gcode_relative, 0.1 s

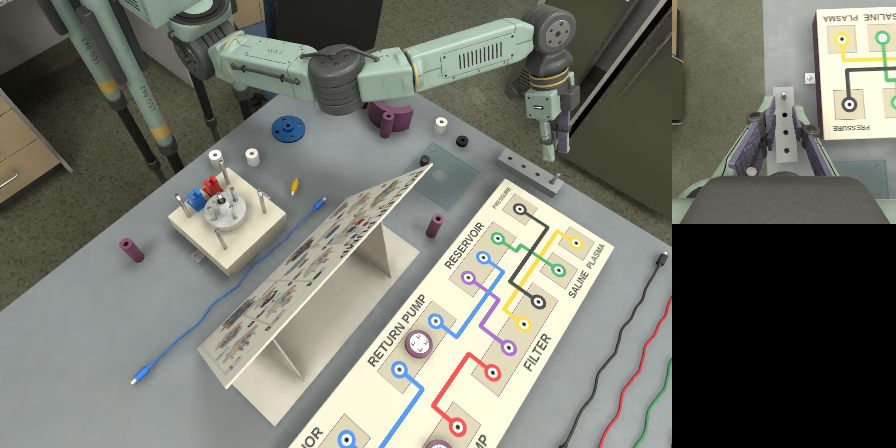R 927 298 103, 51 -2 -86, -3 -100 0, 22. Base. Camera 938 -418 783, -29 37 -88, 75 66 3

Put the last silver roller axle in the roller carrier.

G91 G1 X5.7 Y0.1 Z-9.8
